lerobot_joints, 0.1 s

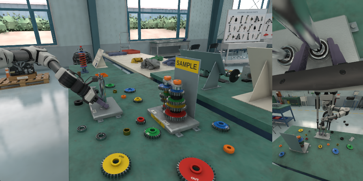R joints -56 90 112 138 153 66 -86, 689 -105 44, 68 -18 -71, -25 -97 1, 41. Torso joints 633. Base. Camera 382 -800 389, 56 75 -35, 79 -61 -3
{"j1.pos": -55.6, "j2.pos": 89.6, "j3.pos": 111.6, "j4.pos": 138.0, "j5.pos": 153.1, "j6.pos": 65.8, "j7.pos": -86.4, "grip.pos": 37, "t1.pos": 633.5, "forward.pos": 0.0, "left.pos": 0.0, "turn_left.pos": 0.0}

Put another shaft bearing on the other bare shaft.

{"j1.pos": -55.7, "j2.pos": 89.6, "j3.pos": 111.5, "j4.pos": 137.9, "j5.pos": 152.7, "j6.pos": 65.4, "j7.pos": -86.3, "grip.pos": 48, "t1.pos": 633.3, "forward.pos": 0.0, "left.pos": -0.1, "turn_left.pos": 0.0}
